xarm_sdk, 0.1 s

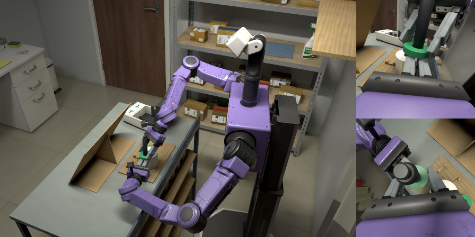R 491 102 172, 41 49 -77, 73 -68 -4, 57. L 490 105 138, -9 -100 0, -100 9 0, 11. Base. Camera 138 1151 1222, 15 -78 -61, -98 -18 0
right.set_servo_cartesian([491.0, 102.5, 172.2, -176.7, -39.3, 44.8])
right.set_gripper_position(512)
left.set_servo_cartesian([489.9, 104.7, 137.8, 170.8, -89.7, -85.7])
left.set_gripper_position(96)
base.move(0.0, 0.0, 0.0)

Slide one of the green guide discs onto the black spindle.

right.set_servo_cartesian([491.1, 102.6, 172.0, -176.7, -39.3, 44.8])
right.set_gripper_position(675)
left.set_servo_cartesian([489.7, 104.5, 137.9, 179.4, -89.8, -94.3])
left.set_gripper_position(0)
